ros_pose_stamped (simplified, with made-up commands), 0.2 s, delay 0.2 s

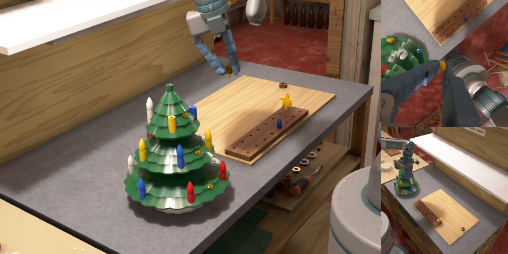R 396 145 268, -16 -21 -96, -62 -73 27, 13. Camera -447 891 690, 72 -53 -45, -61 -79 -6
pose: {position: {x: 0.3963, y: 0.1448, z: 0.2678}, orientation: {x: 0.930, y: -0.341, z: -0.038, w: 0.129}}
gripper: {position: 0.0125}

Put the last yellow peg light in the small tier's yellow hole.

pose: {position: {x: 0.3746, y: 0.2551, z: 0.3036}, orientation: {x: 0.930, y: -0.342, z: -0.044, w: 0.127}}
gripper: {position: 0.0089}
